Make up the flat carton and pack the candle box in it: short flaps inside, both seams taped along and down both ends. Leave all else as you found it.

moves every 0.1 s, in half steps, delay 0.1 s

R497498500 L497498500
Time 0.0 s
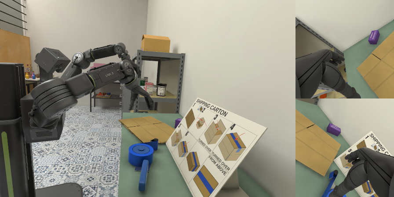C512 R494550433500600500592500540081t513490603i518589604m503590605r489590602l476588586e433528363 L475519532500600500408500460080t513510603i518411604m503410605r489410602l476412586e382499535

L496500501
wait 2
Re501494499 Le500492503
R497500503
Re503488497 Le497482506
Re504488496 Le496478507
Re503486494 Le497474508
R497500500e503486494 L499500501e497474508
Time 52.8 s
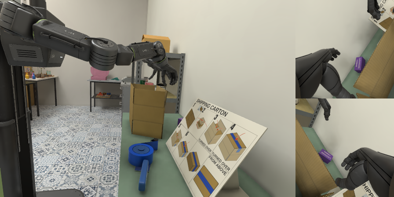C512 R529522470507600504585492552030t513518604i518561605m503560605r490561602l477562592e458493399 L521522522508600497403509522080t512530590i518391591m503390591r490391590l474395571e422490546

R496456499e500454506 L497454497t500501499e506454494
R496468499e500466506 L497466497
R499482499
hold
hold
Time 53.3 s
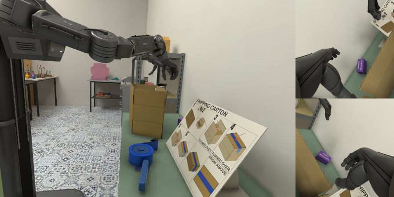C512 R529515470507600504585492552030t513518604i518561605m503560605r490561602l477562592e458486399 L521515522508600497403509522080t513531589i518390590m503390591r490389588l475396571e423483546

L497498500
hold
hold
B501502499
B506509496
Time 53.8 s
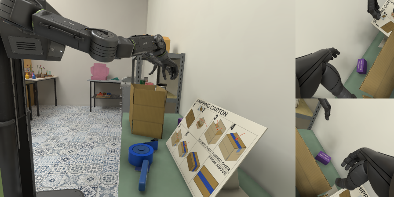C512 R529515470507600504585492552030t513518604i518561605m503560605r490561602l477562592e458485399 L521515522508600497403509522080t513531589i518390590m503390591r490389588l474396571e422483546

B515521491
B524534486
B530543483
B532546482
B532545482
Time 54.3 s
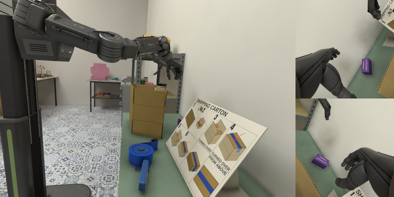C512 R538515479507600504587492548030t513518604i518561605m503560605r490561602l477562592e462485410 L532515532508600497404509526080t513531589i518390590m503390591r490389588l474395571e433483557

R493496493 B528539484
B521530487
B511516493
hold
hold
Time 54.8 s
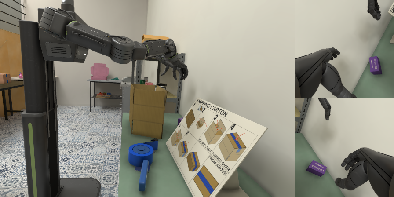C512 R547515489508600503589492544030t513518604i518561605m503560605r490561602l477562592e469486423 L544516542508600496405509531080t513531589i518390590m503390591r490389588l474395571e447483574

hold
hold
hold
hold
hold
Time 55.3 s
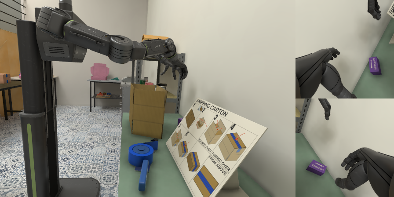C512 R547515488508600503589492544030t513518604i518561605m503560605r490561602l477562592e469486424 L543515541508600497405509531080t513531589i518390590m503390591r490389588l474395571e447483573

hold
hold
hold
hold
hold
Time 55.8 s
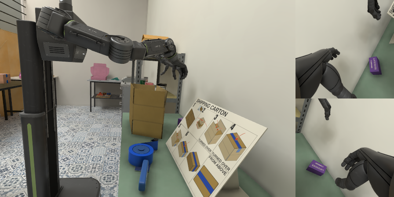C512 R547515488508600503589491544030t513518604i518561605m503560605r490561602l477562592e469486424 L543515541508600497405509531080t513531589i518390590m503390591r490389588l474395571e447483573

hold
R456508471506486494500 L462502490496504487500
R413518442511472489500 L426506481491508475500
R379528417514460486500 L395508475487512465500
R364528410515456484500 L382508468483516460500
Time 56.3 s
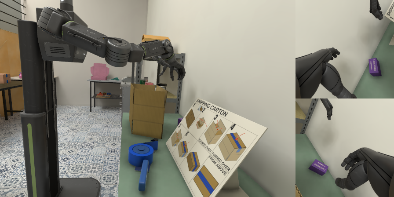C512 R540517484511599507585487551030t513518604i518561605m503560605r490561602l477562592e467489416 L538516540516599494407517532080t513531589i518390590m503390591r490389588l474395571e443485578

R361530407515454484500 L380508468483516460500
R362532409515452484500e395516345 L381512469481518462500
R364534410517452486500e388496352 L385514471483516463500
R365536412517454486500 L394520474484516465500
R378542419515458487500 L416534476487512473500
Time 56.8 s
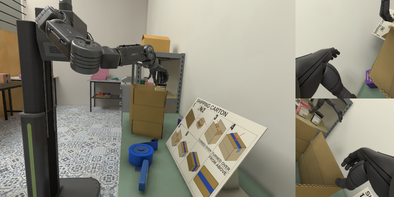C512 R514523466518596522563471572030t513518604i518561605m503560605r490561602l477562592e448497384 L516518534540590481419544538080t513531589i518390590m503390591r490389588l474395571e420495593

R398554433514466489500 L443552483491508483500
R432576455510476493500 L470568490494506492500
R463590480 L489572494
R485572513499492501500 L498552482
R489538542492494506500 L504526462500506500500
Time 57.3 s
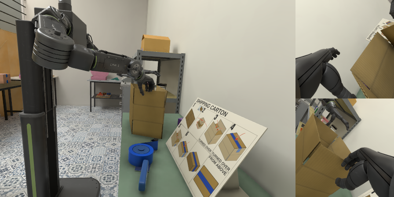C512 R498536456519593533546462580030t513518604i518561605m503560605r490561602l477562592e431494368 L508529531548584474426554539080t513531589i518390590m503390591r490389588l474395571e409502595

R489512557484492507500 L501508442500518500500
R489502559479490510500 L497502429501534501500
R490506555477488511500 L495510425504542504500
R492510551477486511500m500502500 L495520428507546510500
R492518548477486511500 L498530431511546514500t503500500
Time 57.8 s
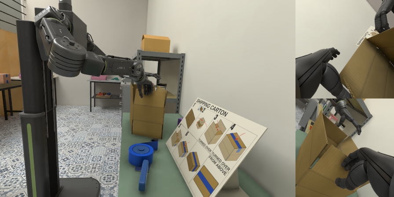C512 R497540466512597523543474587028t513518604i518561605m503557605r490561602l477562592e437499375 L508532518542585468433553553080t510531589i518390590m503390591r490389588l474395571e415501592

R490524544476486510500m500505501 L500538438516544515500t505500500
R489530540476486510500i500501500 L503544449518540515500
R489534537476486510500m501507501 L501548453520540514500t507500501
R490540533476486510500i500503500 L496552453518540513500t507500501
R493544527476488510500i500504501m501506501 L491554455516540513500t507500501
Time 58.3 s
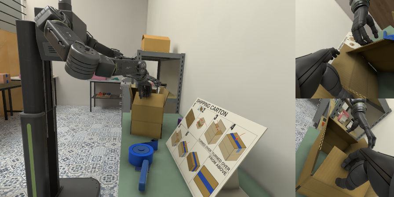C512 R495544473504600509536491593028t513518604i518557604m503559605r490561602l477562592e445501385 L507539508522593470448538577080t511531588i518390590m503390591r490389588l474395571e433485588

R494544520477490509500i500506501 L488556460514538511500
R496544513479494507500i500507502m500506502 L487558468516536510500
R497538506483496506500i500508502 L490562473518526513500t508500501
R499530501i500509502m500505502 L496566479526514517500t509500501
R499522499493500501500i500511502 L500564486530506521500
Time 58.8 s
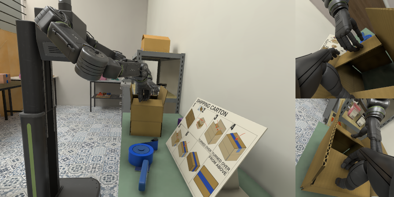C512 R494550477499600496531504595028t513518604i518556604m504561604r490561602l477562592e450503392 L506549502508598480466522591080t510531588i518390590m503390591r490389588l474395571e440490578

R499510499m499504502 L500556492530500521500t509499501
R492470500i499510502m499503502 L499538496521500515500t508499501
R483424503 L496522499511498508500
R476384504i500501500m499499500e521454484
R467366504i500495499m500496499 Lt503499502e506496494
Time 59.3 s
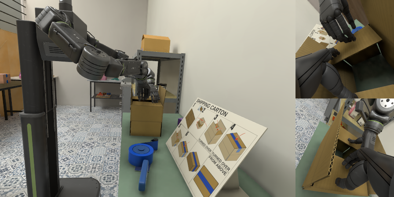C512 R493545477498600494531507595035t513518604i517568607m503565607r490561602l477562592e451502393 L506557501497600496467503594080t516532588i518390590m504388589r490389588l474395571e447489569

R452382509500500492500i501494499 Lt502499502
R429408514500498477500 L496508499m499503502
R401448523498498459500 Lt501499501
R379482532500498446500i500499500e486520497 Lt500499501m499503503
R384522537500498441500e484538507 Lm499504503
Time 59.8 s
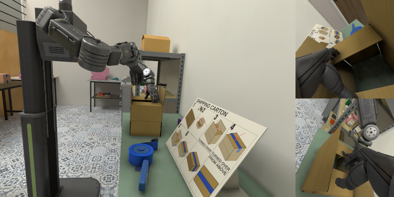C512 R481527480513599493531503595031t513518604i518561606m503561606r490561602l477562592e453495389 L506557501497600496466503594080t516532589i518390590m504388589r490389588l474395571e447488569

R407552537503498443500e477556520 Lt499499501
R456548530504498459500 Lm499504503
R503530520 Lt499499501
R540512511501498490500 Lm499505504
R557510508 Lt499499501
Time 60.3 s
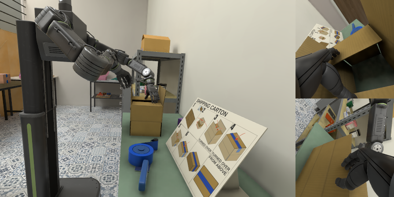C512 R470533486541591494530493595030t513518604i518561606m503561606r490561602l477562592e450503392 L506557501497600495466503594080t514531589i518390590m503388590r490389588l474395571e447488569

R562518505
R565526505 Lt499499501m500506503
R562538503r499503502e499508507 Lm501506503
R561550501
R551560500501500513500 Lt501499500m502506503
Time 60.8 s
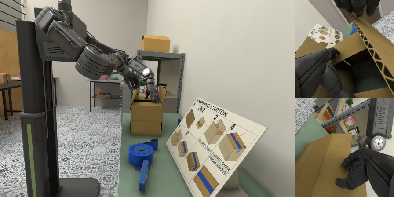C512 R482536487543590494529492595030t513518604i518561606m503561606r489559601l477562592e451502393 L506557501497600496466503594080t512531589i518390590m502388591r490389588l474395571e448488569

R540564500506498525500r501504502 Lm502506503
R530558498510498535500 Lm502506503
R520554497512498542500r500504502 Lt501499501m502506503
R513544496513498541500m500501500
R506538497511498537500r500501500
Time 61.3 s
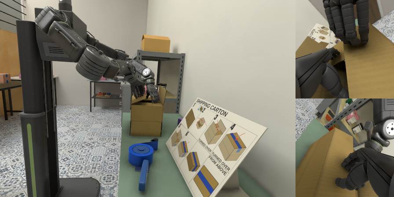C512 R488548488526597499528493596030t513518604i518561606m503560605r489563603l477562592e451503394 L506557501497600495466503594080t513531588i518390590m503389591r490389588l474395571e448488569

R503532497507500527500r500499499 Lt500499502
R500528497r500498499
R499522499t501499501
R499520499 Lt500499501
Rt502498502
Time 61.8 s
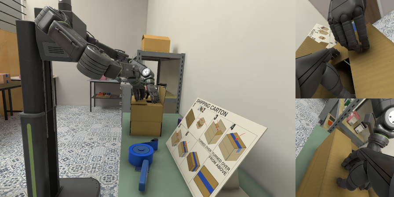C512 R488551487512599503529493595028t511520603i518561606m503561605r489562603l477562592e452501394 L506557501497600495466503594080t512531589i518390590m504390591r490389588l474395571e447488569

Rt503497502
hold
Rt504496502 Lt502500500
L499500501501504501500t502495505i500505504m500506505r500505504l502505505
Rt504495502 L503492506501512501500t502490508i500510508m500511508r500511508l502509510
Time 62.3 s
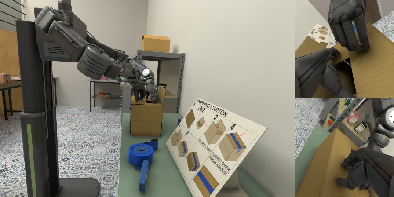C512 R488551487512599503529494595028t511520604i518561606m503561605r489562603l477562592e452501394 L506558501497600495466503594080t511531589i518390590m504390591r490389588l474395571e447488569

Rt505495501 L506464508501512501500t501488509i500511509m500512509r500512509l502511510
L506418511500504503500i500511508m500513509r500512508l500512509
Rt505494501 L504376513499492501500i500513508m500513508r500511507l500510507
Rt506494501 L501352513497484500500t500496502i500513506m500513505r500512505l500510506
L509360520496472499500t500496502i500514504m500513503r500511503l501508505e489422548
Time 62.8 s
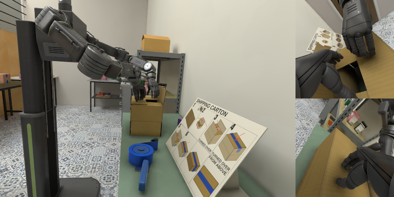C512 R488551488512599503529494596029t512519604i518561606m503561605r489562603l477562592e453501394 L507544503497600495468503595080t513519599i518406602m504406603r490406600l476412585e448484571

L524394530496456499500t500494503i500512502m500512501r500511501e489430540
Rt506494501 L541434538493440499500t500493504i500508501m500510501r500512501l500503502
L555464546492426497500t500493503i500510500m500512500r500513500l500505502
L561482552490420496500t500489502i500506500m500511500r500506500l500509503
Rt506493501 L564490552489418494500t500489502i500505500m500505500r500505500l500504501
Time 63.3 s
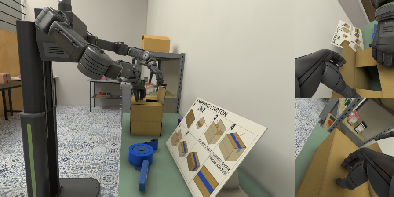C512 R488551488512599503529494596029t512519604i518561606m503561605r489562603l477562592e453502394 L514527509500600491437507577073t513510603i518424605m504424605r490425602l477421590e445471579

L554512542489422494500t500489501i500504500m500503500r500503500l500503501
Rt506493501 L538550521491430494500t500488500l500502500
L510570501493446496500t500487501i500507500m500504500
L477554492t499500500i500501500m500501500
L450528490500484500500t500499500
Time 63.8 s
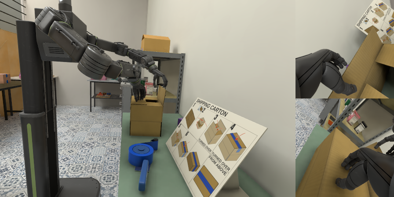C512 R488551488512599503529494596030t513518604i518561606m503561605r489562603l477562592e453502394 L522533515508599487409513539049t513492605i518431605m504430605r490429602l477427591e445471580

L436510493501494504500t500500499
L433512493503498508500
Rt504494502 L435520492504500510500e487504513
Rt501496502 L442530493504500513500e490502510
Rt498497502 L448538493504500513500i500505500
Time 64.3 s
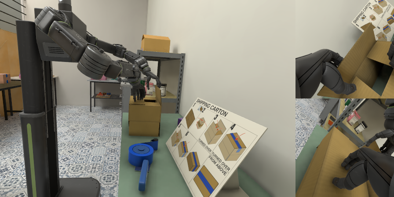C512 R487551488512599503529494595033t520515605i518561606m503561605r489562603l477562592e453502394 L510537514506599489407510535052t513492604i517425605m504429605r490429602l477427591e441475584

Rt496499501 L455544495504500513500i501507500
Rt492501500 L460548495504502513500
R500500483t490503500 L465550496504502513500i501510501
R491464455t488505499 L470550496i501512501
R481426428t488506499 L476548496i501512501m500502500
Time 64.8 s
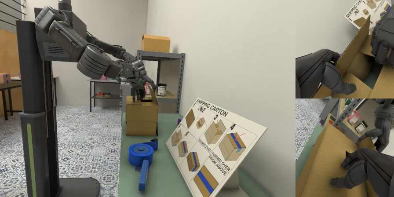C512 R487551487511599502529495595036t519512606i518561606m503561605r489562603l477562592e452501394 L502544514499600491406502535052t513492604i517425605m504428605r490429602l477427591e440477584

R471398410t491507499 L483538494i501508500
R468402415t498504499 L487530496
R476432442t502501500 L490528499i500498500
L494524500i499494500
L497522503i499494500
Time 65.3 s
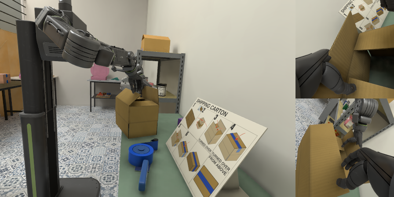C512 R483535472512599504529493595030t511518605i518561606m503561605r489562603l477562592e447492379 L499551513497600491406501535047t513492604i518434605m504430605r490429602l477427591e439481584

R501496499t501500500 L500520503501500501500i500495500
Lt500500501i500498500
hold
hold
hold
hold
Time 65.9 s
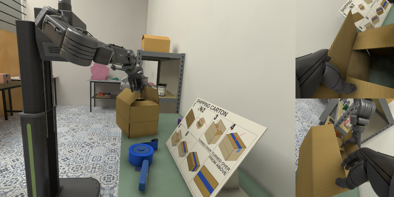C512 R483535472512599504529493595030t512518605i518561606m503561605r489562603l477562592e446491378 L499551513497600492406500535050t513492605i517429605m504430605r490429602l477427591e439482583

R501500501 Lt499500500
R504502504
Lt499500499
hold
hold
Li500501500
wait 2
L499496504501496501500t500499500m500505500r500505500l500506500
